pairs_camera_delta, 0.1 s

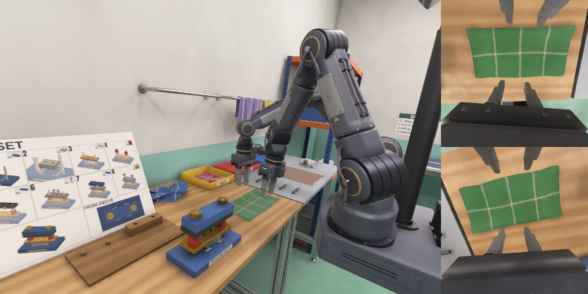R 92 144 961, -4 99 16, -70 8 -71, 41. L 179 172 870, -14 96 25, 69 -9 71, 42. Base. Camera 406, 9 -97 -20

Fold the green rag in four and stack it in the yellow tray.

R: position x=-6 y=+4 z=-6 rotation rx=+0.5 ry=-5.3 rz=-0.7 grip=+3 | L: position x=+3 y=+1 z=+8 rotation rx=+0.7 ry=-5.1 rz=-1.1 | base forward=+0 left=+0 turn_left=+0.0
